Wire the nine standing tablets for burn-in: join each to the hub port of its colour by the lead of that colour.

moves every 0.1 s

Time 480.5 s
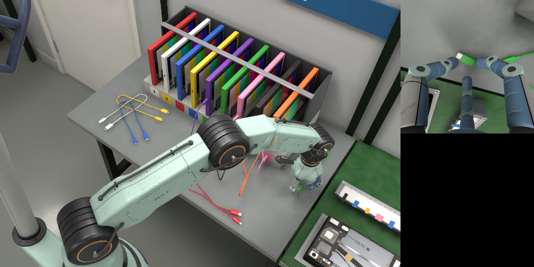C552 R585793425500600500572500570032t500476647i521512647m479512647e515690392

R500500500
hold
Rt500497500i502501500m497502500
R498502500500499500500
R497503500500498500500m498501500
R496504500500497500500i501501500
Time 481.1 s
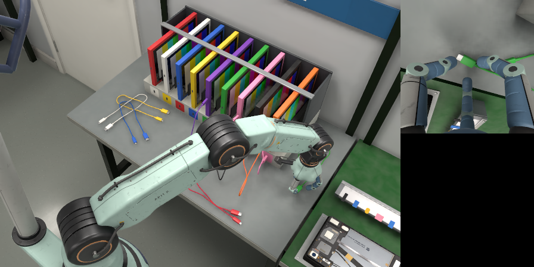C552 R584794425500600500571500571037t500473647i523513647m477514647e515689392

R497505500
R499506500
R500506500
R500505500
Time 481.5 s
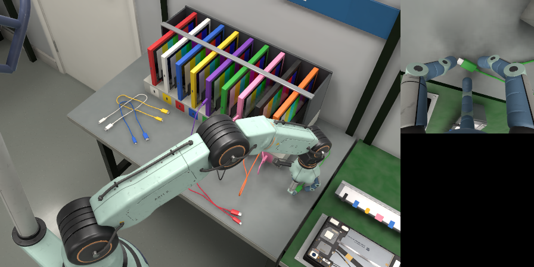C552 R583796425500600500569500572038t500473647i523514647m477513647e515690393

R500504500
R500503500
R500503500
R500503500
